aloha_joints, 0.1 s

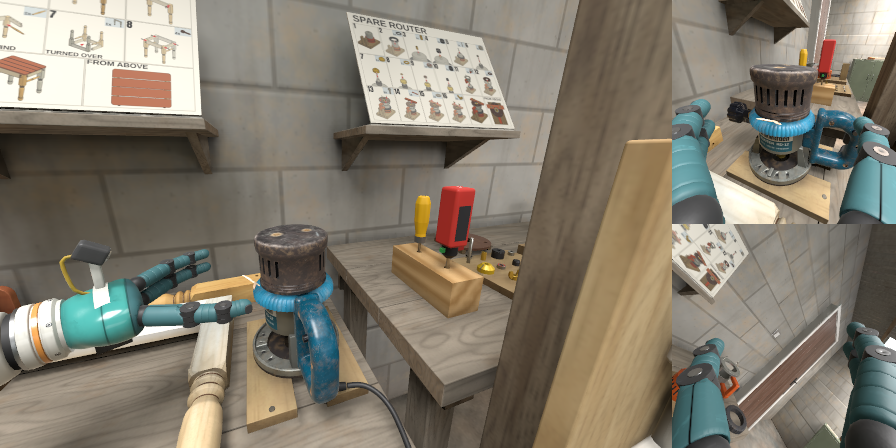R joints 7 32 38 127 23 -18 49, 461 -519 1157, 89 -20 41, -45 -47 76, 126, tips 0 -75 146, 12 74 147, -12 74 147. L joints 12 29 -2 105 106 -36 14, 506 172 874, 68 -73 -1, -73 -68 -1, 126, tips 0 83 140, 12 -82 142, -12 -82 142. Torso joints 453. Base. Head 1 16. Camera 199 2 1044, 96 2 -27, 2 -100 0
[0.210, 0.498, -0.029, 1.828, 1.845, -0.634, 0.246, 1.00, 0.000, 0.083, 0.140, 0.012, -0.082, 0.142, -0.012, -0.082, 0.142, 0.116, 0.557, 0.667, 2.217, 0.407, -0.316, 0.862, 1.00, 0.000, -0.075, 0.146, 0.012, 0.074, 0.147, -0.012, 0.074, 0.147, 0.453, 0.000, 0.000, 0.000, 0.024, 0.279]

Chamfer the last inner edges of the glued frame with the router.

[0.210, 0.498, -0.029, 1.828, 1.845, -0.634, 0.246, 1.00, 0.000, 0.084, 0.140, 0.012, -0.083, 0.142, -0.012, -0.083, 0.142, 0.116, 0.557, 0.667, 2.217, 0.407, -0.316, 0.862, 1.00, 0.000, -0.075, 0.146, 0.012, 0.074, 0.147, -0.012, 0.074, 0.147, 0.453, 0.000, 0.000, 0.000, 0.024, 0.279]
